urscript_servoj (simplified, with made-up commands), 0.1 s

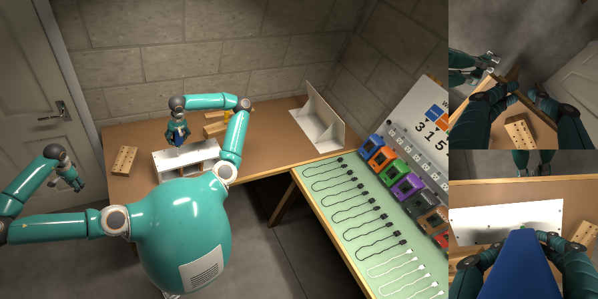R joints 132 73 -76 121 123 -95 -2, 359 -148 252, 0 -1 -100, 16 99 0, 35, tips 0 -26 145, 12 25 147, -12 27 146. L joints 141 106 -106 127 -69 90 79, 359 337 177, 1 0 -100, 84 54 1, 14, tips 0 16 146, 12 -15 147, -12 -15 147. Torso joints 430. Base. Camera -427 189 1234, 50 -40 -77, -50 -86 12
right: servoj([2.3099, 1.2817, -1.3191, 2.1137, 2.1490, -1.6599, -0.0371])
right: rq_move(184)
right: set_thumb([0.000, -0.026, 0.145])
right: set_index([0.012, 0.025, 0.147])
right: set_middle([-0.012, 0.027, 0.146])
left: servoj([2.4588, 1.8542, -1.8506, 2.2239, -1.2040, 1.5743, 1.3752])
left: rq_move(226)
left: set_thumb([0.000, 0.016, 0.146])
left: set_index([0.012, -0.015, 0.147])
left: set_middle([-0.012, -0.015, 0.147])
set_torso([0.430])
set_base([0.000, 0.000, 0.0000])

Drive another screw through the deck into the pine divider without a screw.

right: servoj([2.3307, 1.2761, -1.3042, 2.0761, 2.1788, -1.6956, -0.0359])
right: rq_move(213)
right: set_thumb([0.000, 0.009, 0.128])
right: set_index([0.012, -0.003, 0.135])
right: set_middle([-0.012, -0.003, 0.134])
left: servoj([2.4561, 1.8534, -1.8529, 2.2238, -1.2053, 1.5714, 1.3745])
left: set_middle([-0.012, -0.015, 0.146])
set_base([0.000, 0.000, -0.0001])
